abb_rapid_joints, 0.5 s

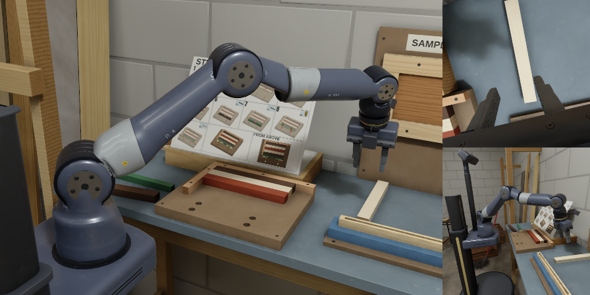R joints 48 62 31 11 77 128, 550 -475 140, 25 0 -97, 4 -100 2, 52. Torso joints 507. Base. Camera -556 -619 601, 83 42 -38, 46 -89 2
MoveAbsJ [47.6,61.7,30.8,10.9,77.4,128.4], vmax, fine, tool0;
g_MoveTo 52.2;
Set_torso [507.3];
Set_base [0.0,0.0,0.0];

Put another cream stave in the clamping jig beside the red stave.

MoveAbsJ [48.2,66.0,22.0,10.8,81.5,133.7], vmax, fine, tool0;
Set_base [0.2,0.0,0.0];
